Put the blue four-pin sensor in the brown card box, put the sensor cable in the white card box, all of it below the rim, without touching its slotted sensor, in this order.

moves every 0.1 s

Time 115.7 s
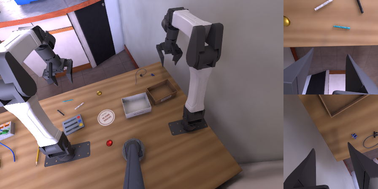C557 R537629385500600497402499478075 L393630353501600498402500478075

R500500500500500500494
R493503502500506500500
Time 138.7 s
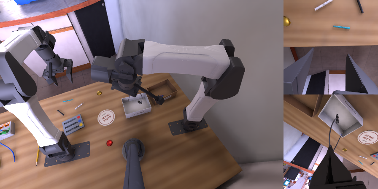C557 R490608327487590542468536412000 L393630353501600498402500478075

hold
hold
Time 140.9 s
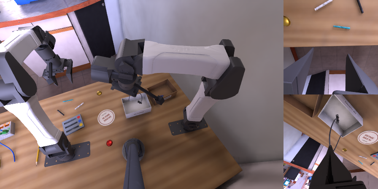C557 R490608327487590542468536412000 L393630353501600498402500478075

hold
hold
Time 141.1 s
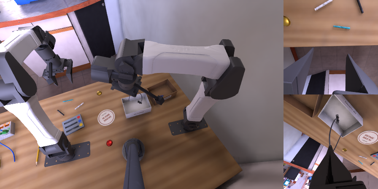C557 R490608327487590542468536412000 L393630353501600498402500478075

hold
hold
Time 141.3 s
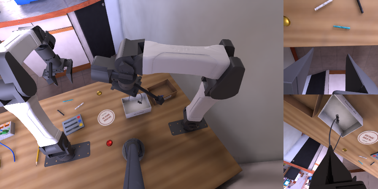C557 R490608327487590542468536412000 L393630353501600498402500478075

hold
hold
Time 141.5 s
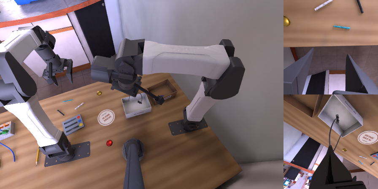C557 R490608327487590542468536412000 L393630353501600498402500478075

hold
hold
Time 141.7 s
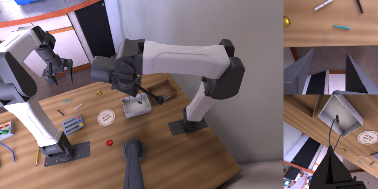C557 R490608327487590542468536412000 L393630353501600498402500478075

hold
hold
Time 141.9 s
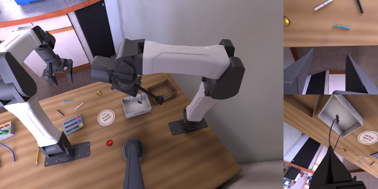C557 R490608327487590542468536412000 L393630353501600498402500478075

hold
hold
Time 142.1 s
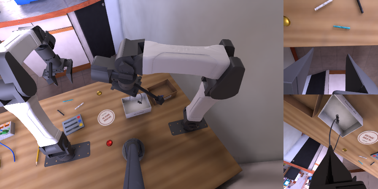C557 R490608327487590542468536412000 L393630353501600498402500478075

hold
hold
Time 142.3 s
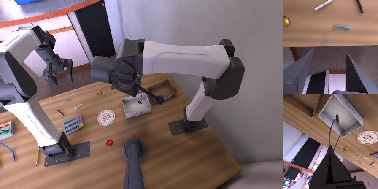C557 R490608327487590542468536412000 L393630353501600498402500478075

hold
hold
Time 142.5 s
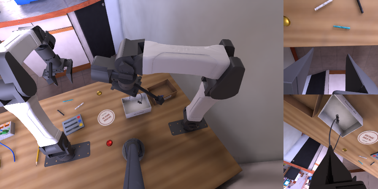C557 R490608327487590542468536412000 L393630353501600498402500478075

hold
hold
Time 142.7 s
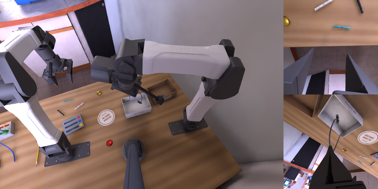C557 R490608327487590542468536412000 L393630353501600498402500478075

hold
hold
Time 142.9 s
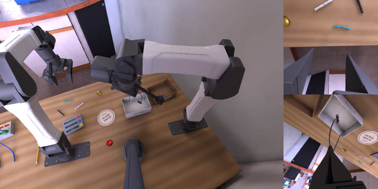C557 R490608327487590542468536412000 L393630353501600498402500478075

hold
hold
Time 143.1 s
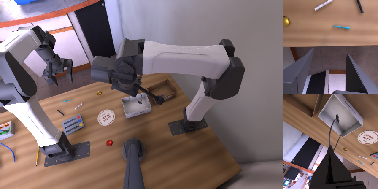C557 R490608327487590542468536412000 L393630353501600498402500478075

hold
hold
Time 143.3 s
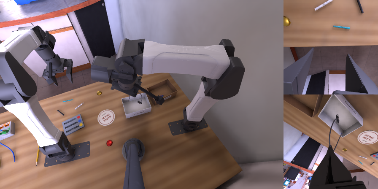C557 R490608327487590542468536412000 L393630353501600498402500478075

hold
hold
